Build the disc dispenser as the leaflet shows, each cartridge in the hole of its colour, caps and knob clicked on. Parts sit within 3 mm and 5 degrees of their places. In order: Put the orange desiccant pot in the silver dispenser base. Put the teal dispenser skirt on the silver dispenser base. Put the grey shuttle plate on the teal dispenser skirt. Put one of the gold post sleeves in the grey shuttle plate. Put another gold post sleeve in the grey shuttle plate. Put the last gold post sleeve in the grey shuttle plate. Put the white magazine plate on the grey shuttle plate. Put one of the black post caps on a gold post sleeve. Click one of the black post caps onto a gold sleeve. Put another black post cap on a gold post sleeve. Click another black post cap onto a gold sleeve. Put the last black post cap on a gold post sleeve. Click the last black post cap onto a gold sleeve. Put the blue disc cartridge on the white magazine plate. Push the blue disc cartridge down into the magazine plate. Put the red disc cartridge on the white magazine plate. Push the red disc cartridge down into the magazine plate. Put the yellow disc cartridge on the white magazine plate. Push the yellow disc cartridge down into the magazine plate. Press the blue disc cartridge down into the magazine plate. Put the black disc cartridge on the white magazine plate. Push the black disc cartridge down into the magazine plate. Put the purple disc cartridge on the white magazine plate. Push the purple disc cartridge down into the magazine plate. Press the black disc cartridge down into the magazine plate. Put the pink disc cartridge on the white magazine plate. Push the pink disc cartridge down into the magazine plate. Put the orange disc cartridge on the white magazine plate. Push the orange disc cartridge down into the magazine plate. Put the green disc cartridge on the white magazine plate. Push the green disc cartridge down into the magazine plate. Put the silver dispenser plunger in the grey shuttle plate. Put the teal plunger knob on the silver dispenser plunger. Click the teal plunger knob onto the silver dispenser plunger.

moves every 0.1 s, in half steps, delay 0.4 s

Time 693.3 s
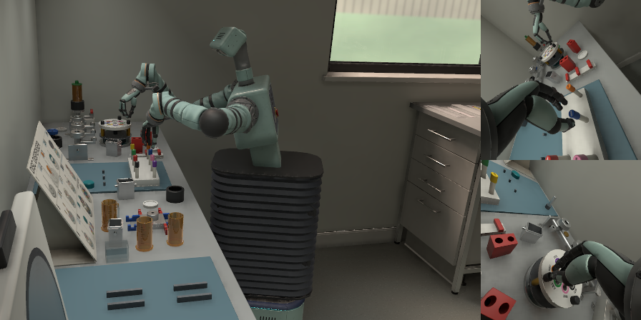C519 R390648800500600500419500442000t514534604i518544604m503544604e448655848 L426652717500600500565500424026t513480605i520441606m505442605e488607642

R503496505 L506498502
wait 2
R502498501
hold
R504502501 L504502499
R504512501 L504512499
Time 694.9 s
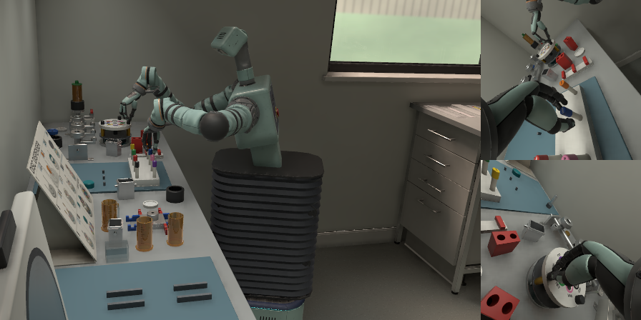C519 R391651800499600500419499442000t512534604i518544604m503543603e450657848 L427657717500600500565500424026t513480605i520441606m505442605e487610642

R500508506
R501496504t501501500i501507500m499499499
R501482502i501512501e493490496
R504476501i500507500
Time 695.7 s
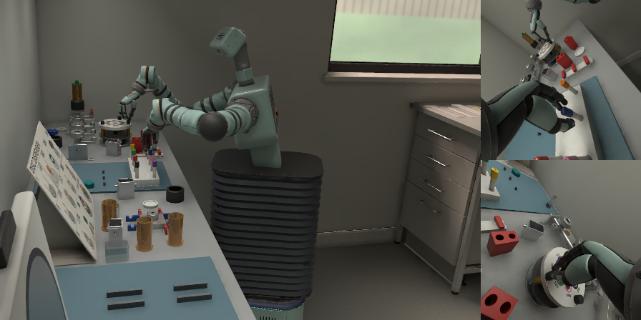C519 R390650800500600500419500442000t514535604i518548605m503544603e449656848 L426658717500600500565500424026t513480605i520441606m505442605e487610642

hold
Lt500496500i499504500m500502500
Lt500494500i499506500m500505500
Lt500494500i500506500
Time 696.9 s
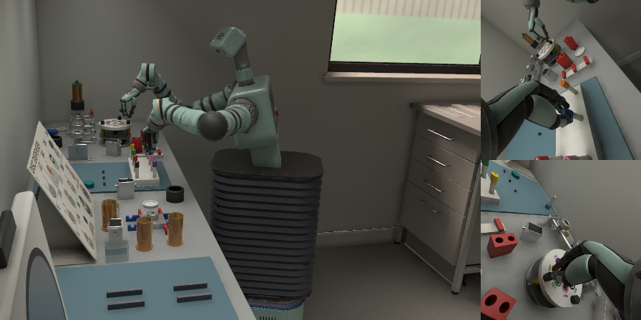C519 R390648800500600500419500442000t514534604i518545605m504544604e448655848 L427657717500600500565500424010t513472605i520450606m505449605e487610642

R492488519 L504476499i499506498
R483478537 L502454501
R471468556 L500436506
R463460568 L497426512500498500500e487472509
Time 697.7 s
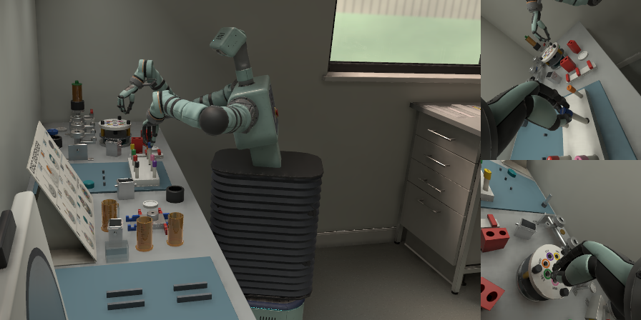C519 R386644807500600500419500442000t514534604i518545605m504544604e447651851 L426649718500600500565500424008t512470604i520451605m505450604e487604643

R470466558 L459456561500492500500
R467464563 L447460580499490502500t503491497m500504498
R471470554 L442466589501488502500t503490497i499506498m500505498
R483478537 L442474589501488502500
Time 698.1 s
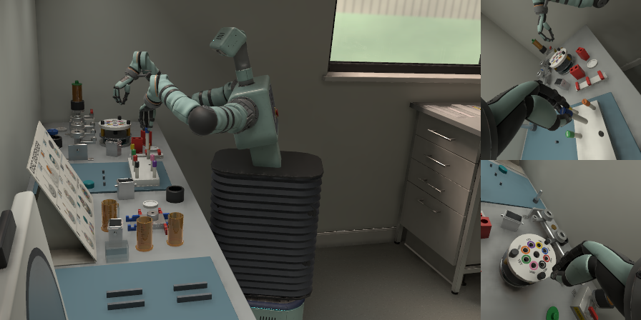C519 R379637819501600500419500442000t514534604i518545605m504544604e445644854 L422637723500600500567500426008t512470604i520451605m505450604e477608645

R497486516 L443482587501488502500
L441486587501486502500m500504499
R504496499 L441488587501486502500
L441488587501488502500
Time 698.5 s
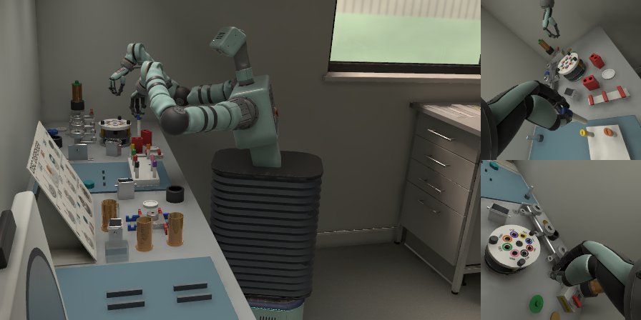C519 R372631831501600500418501442000t514534604i518545605m504544604e443635857 L411629739501600500573499431007t513471604i520451605m505450604e453612659

L439490586501488502500
L439490586503488503500e462504601
L441490587503488503500
L439490586501486502500
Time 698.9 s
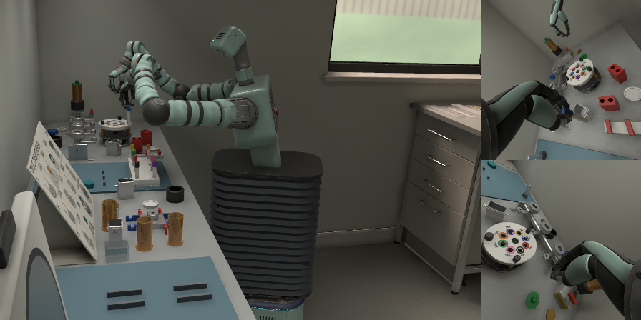C519 R371629833500600500418500442000t514534604i518545605m504544604e442633857 L398627758501600499579498439007t513471604i521451605m505450605e437610679

L439492586501486502500
L443500581503488503500
L449520573503490503500
L461534553503492505500
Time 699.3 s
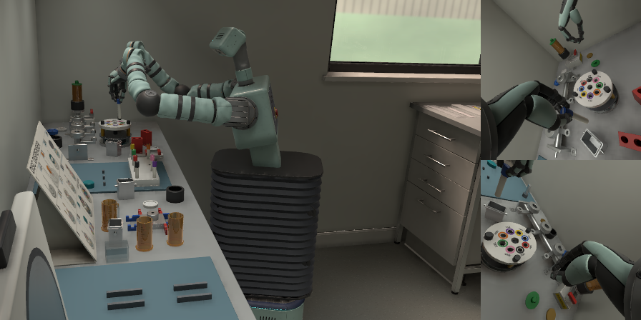C519 R371630834500600500418500442000t514534604i518545605m504544604e442633857 L384625778501600499584498446007t513471604i521451605m506450605e429608701

L481540523
L495536503
L499524496
L502512494
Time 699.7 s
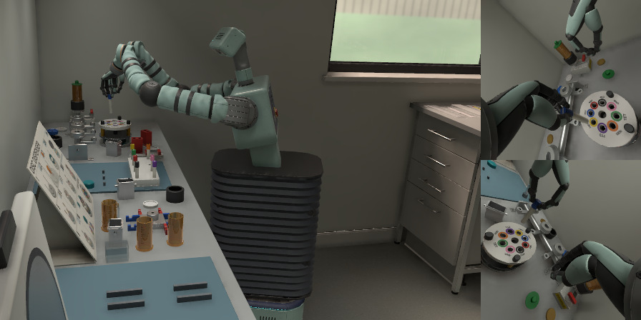C519 R371630834500600500418500442000t514534604i518545605m504544604e442633857 L371627796502600499589498454007t513471604i521451605m506450605e428606726

L503506497
hold
L502500499
hold
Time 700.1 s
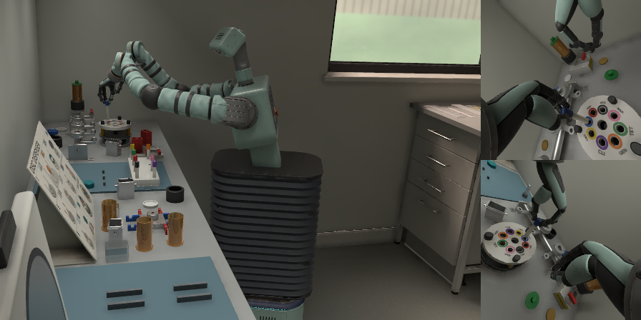C519 R371630834500600500418500442000t514534604i518545605m504544604e442633857 L368634800500600499590500456007t513471604i521451605m506450605e428610729

hold
hold
L503496497
hold
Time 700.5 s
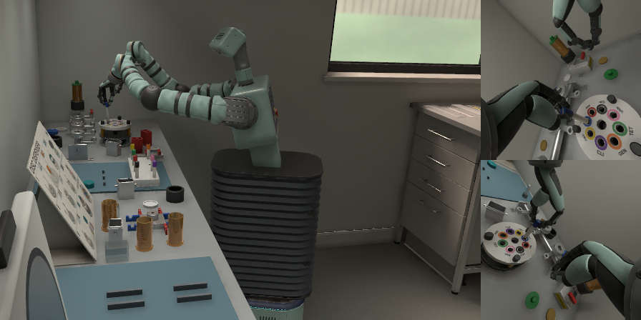C519 R371630834500600500418500442000t514534604i518545605m504544604e442633857 L368636800499600500590500456007t513471604i521451605m506450605e428611728

R503496497 L503496497
R504496495
L503496497
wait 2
L503498497
L503498497501500502500
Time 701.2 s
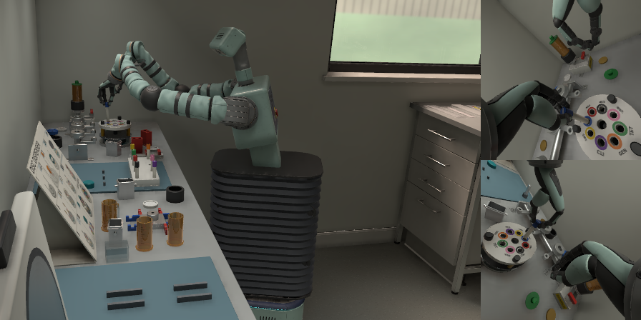C519 R371630833500600500418500442000t514534604i518545605m504544604e442633857 L368636800500600500590500456007t513471604i521451605m506450605e428611728

L503498497501498504500
L505500497501498504500
L505504497501500504500
L502506499
L502510499
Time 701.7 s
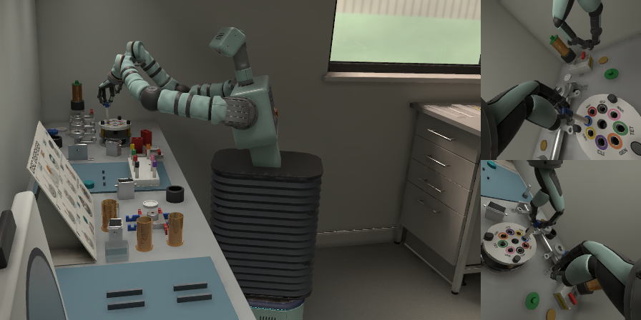C519 R371630833500600500418500442000t514534604i518545605m504544604e442633857 L368636799499600500590501456007t513471604i521451605m506450605e428611728

L503510497
L503504497
hold
hold
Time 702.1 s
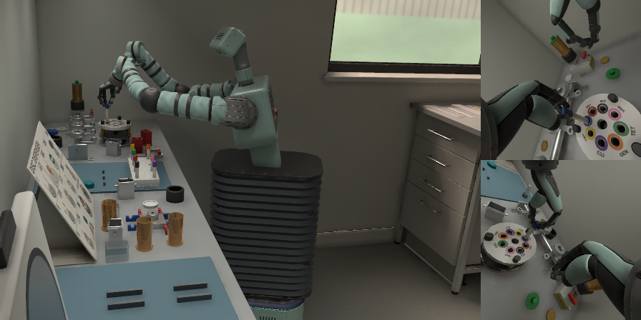C519 R371630833500600500418500442000t514534604i518545605m504544604e442633857 L368637799496600501590504456007t513471604i521451605m506450605e428612726

Lt501493498i499505498
Lt500498499i499502499m500501499
Lt500501500i500499500m500499500
Lt500501500i500499500m500498500
Lt500501500i500498500m500498500
Lt500502500i500497500m500497500
Lt500506500i500493500m500494500
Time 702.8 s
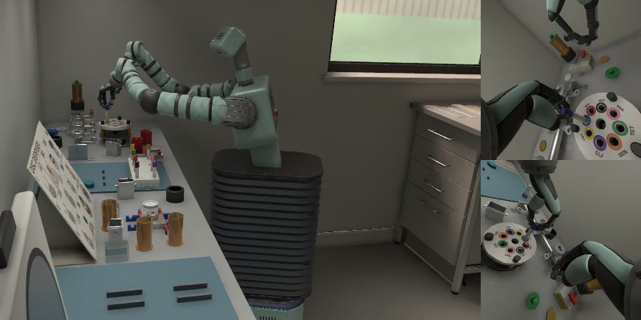C519 R371630833500600500418500442000t514534604i518545605m504544604e442633857 L368639799496600501590504456009t513471604i521450605m506450605e428613726

R504496495 L502494499t500507500i500493500
R502496480e496502480 L505476497m500496500
R501494461 L507454492
R500494437 L518446468500502500500
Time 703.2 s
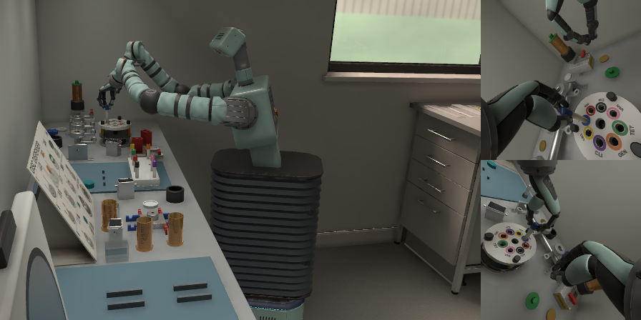C519 R371630833500600500418500442000t514534604i518545605m504544604e442633857 L368639799496600501590504456014t513474604i521447605m506447605e428613726

R498494422 L530448440i499500500
R497492412 L540470416501504498500
R498494410 L547490405
R496496413 L548504402499504498500
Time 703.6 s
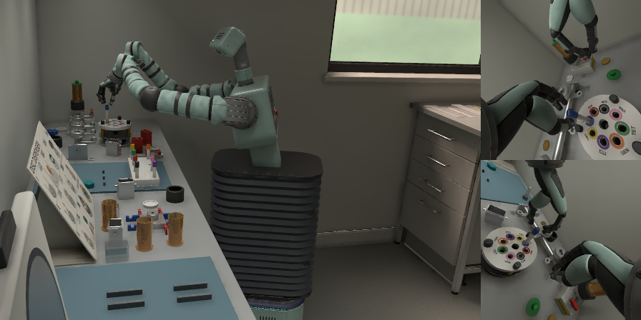C519 R370629827500600500418500442000t514534604i518545605m504544604e441633854 L369633798496600500590504456025t513480604i521441605m506442605e428611726

R497498424 L548512402499504498500
R502510452 L549514404499504498500
R502520478 L549514404499506496500
R504514495 L549514404
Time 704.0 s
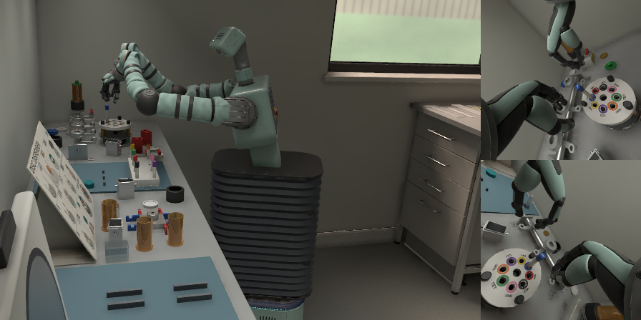C519 R369629808501600500418501442000t514534604i518545605m504544604e439632845 L377628780496600501589504454025t513480604i520441605m506442605e428610708

R504502501 L549514404499504498500
L549514404499504498500
L549514404499504496500
L549514404499504496500
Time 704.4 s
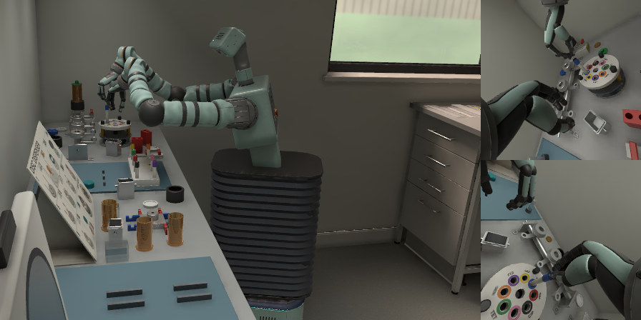C519 R368632799500600500418501442000t514534604i518545605m504544604e438632839 L387632758497600501587503451025t513480604i520441605m506442605e434613684

L549514404499504498500
L547514403499504498500
L547516403499506498500
R503498503 L549516404499506498500
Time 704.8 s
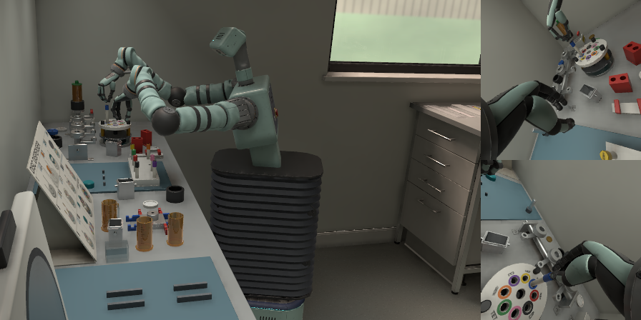C519 R368632799500600500418500442000t514534604i518545605m504544604e438632839 L398635737498600501586502449025t513480604i520441605m506442605e448614663

L551518407499504498500
L545528417499504498500
L538538430
L521542456
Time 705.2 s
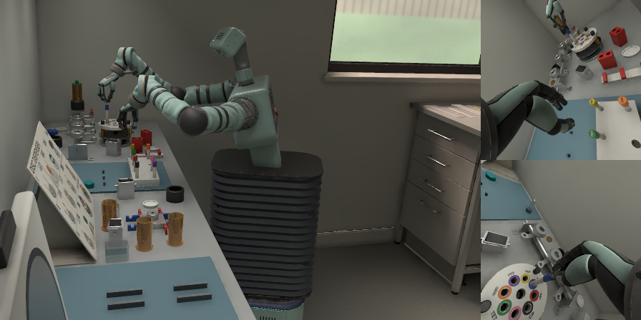C519 R368632799500600500418500442000t514534604i518545605m504544604e438632839 L408639715499600501584502445025t513480604i520441605m506442605e472608648

L510542482
L504526495
hold
hold
